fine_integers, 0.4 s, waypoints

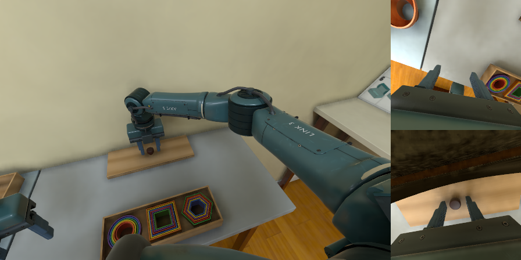R 561 -6 36, 3 2 -100, 1 -100 -2, 46. L 321 266 104, 0 0 -100, 17 -98 0, 70. Base. Camera 109 -27 504, 71 -24 -66, -32 -95 0
56146,-617,3555,-31248,-77,-541,4575,32059,26616,10405,31288,2751,-51,7011,0,0,0

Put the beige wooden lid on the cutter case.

56193,-616,2981,-31237,-66,-568,133,32055,26611,10406,31287,2752,-52,7011,4,-2,0
